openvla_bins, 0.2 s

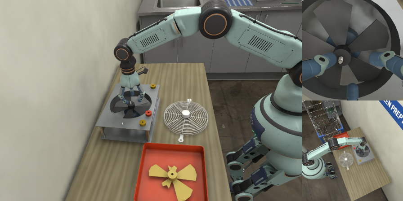R -88 -12 962, 6 75 65, 14 64 -75, 51, tips 0 -33 146, 29 17 147, -30 17 147. Base. Camera 1563, -7 -75 -65

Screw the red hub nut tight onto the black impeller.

150 138 107 126 109 112 92 128 128 128 128 128 128 128 128 128 128 128 128
